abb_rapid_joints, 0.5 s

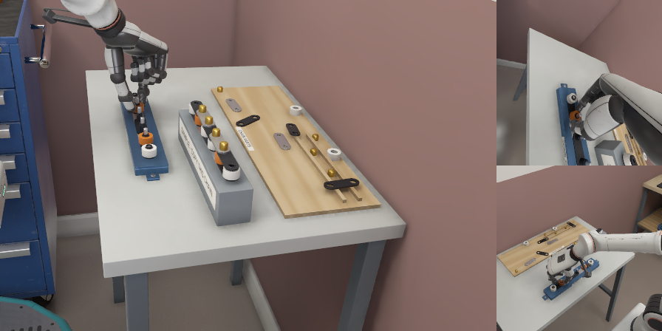R joints -16 -14 130 13 38 -62, 479 177 897, 9 -13 -99, 64 76 -4, 12, tips 21 43 176, 22 88 178, 9 64 89, -14 61 80, -31 59 72. Torso joints 364. Base. Camera 373 -928 1392, 28 81 -51, 96 -28 8
MoveAbsJ [-16.3,-13.9,129.6,13.0,38.2,-62.5], vmax, fine, tool0;
g_MoveTo 11.9;
Set_thumb [21.3,42.6,176.2];
Set_index [21.8,87.6,177.9];
Set_middle [9.5,63.9,88.7];
Set_ring [-14.3,60.6,79.6];
Set_little [-31.0,59.2,72.4];
Set_torso [363.5];
Set_base [0.0,0.0,0.0];

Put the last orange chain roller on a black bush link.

g_MoveTo 18.1;
Set_thumb [21.2,37.3,176.3];
Set_index [20.8,93.2,178.0];
Set_middle [9.5,63.1,89.7];
Set_ring [-14.3,59.5,79.6];
Set_little [-30.4,59.0,72.9];
Set_base [0.1,0.1,0.0];
